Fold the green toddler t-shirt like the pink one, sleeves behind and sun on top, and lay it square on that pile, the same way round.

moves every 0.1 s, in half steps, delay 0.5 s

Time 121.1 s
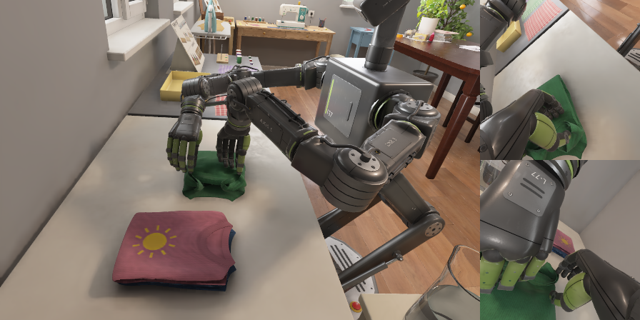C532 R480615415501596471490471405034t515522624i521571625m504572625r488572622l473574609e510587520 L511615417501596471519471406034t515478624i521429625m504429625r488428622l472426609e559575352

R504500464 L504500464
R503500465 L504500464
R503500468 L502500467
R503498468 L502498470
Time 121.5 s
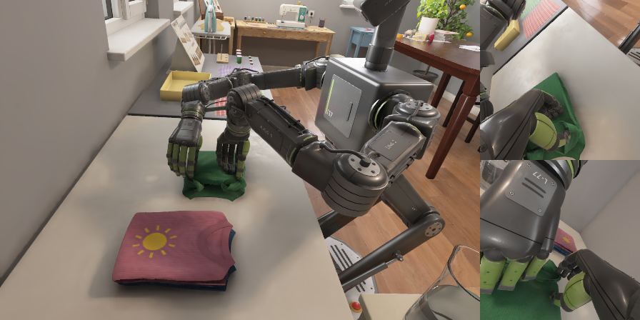C532 R480618413501596471490471405034t515522624i521571625m504572625r488572622l473574609e510588519 L511617415501596471519471406034t515478624i521429625m504429625r488428622l472426609e560577350

R502498470 L502498470
R502498470 L502498470
R504498471 L502498470
R504498471 L502498470
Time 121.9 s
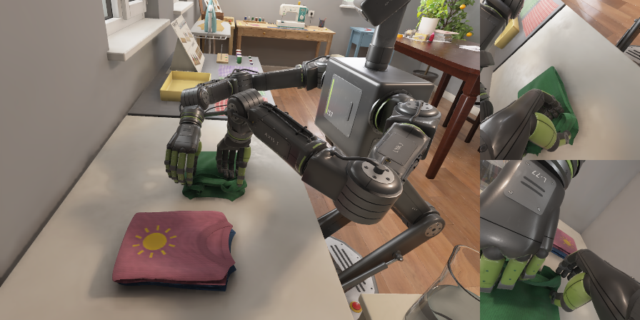C532 R481618405501596471490471405034t515522624i521571625m504572625r488572622l473574609e510587512 L511618407501596471519471406034t515478624i521429625m504429625r488428622l472426609e564577347

R503496475 L502496474
R501492481500500500500 L501494481e510492493
R502486487 L502488487
R503480490502500501500 L503480490
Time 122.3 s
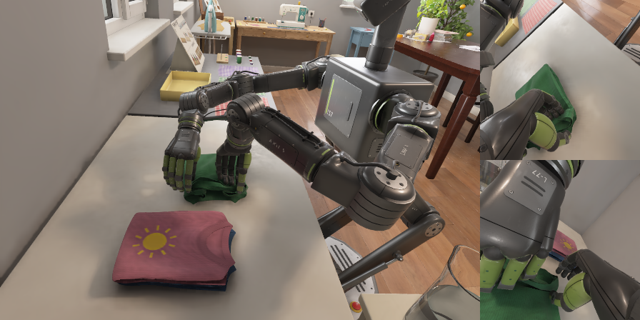C532 R481618398501596471490471405034t515522624i521571625m504572625r488572622l473574609e511587504 L511618400501596471519471406034t515478624i521429625m504429625r488428622l472426609e568577344

R502476494504500501500 L504476495
R501474498504500501500 L503474500
R501474506507500500500 L501472506504498501500
R502474511512500501500 L502472511509498501500
